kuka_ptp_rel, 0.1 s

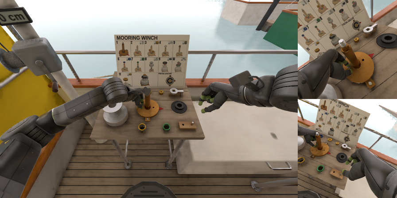R joints 113 75 -86 138 -102 68 -107, 408 -198 156, 0 32 -95, 100 1 0, 9, tips 15 30 125, 15 63 125, 6 44 75, -10 40 66, -21 39 60. L joints 70 32 -63 112 44 -79 63, 518 39 30, -4 -22 -97, -99 17 1, 0, tips 15 -35 124, 16 -55 126, 6 -45 62, -10 -42 56, -22 -42 51. Torso joints 189. Base. Head 0 38. Camera 155 -1 470, 68 0 -74, 0 -100 0

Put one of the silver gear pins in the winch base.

R: PTP_REL {A1 -2.67, A2 0.14, A3 -1.50, A4 0.48, A5 -4.25, A6 -0.98, A7 0.50}
R: GRIP(9.4)
L: GRIP(2.6)
L: SET_thumb({thumb_x -0.1, thumb_y 1.1, thumb_z 0.1})
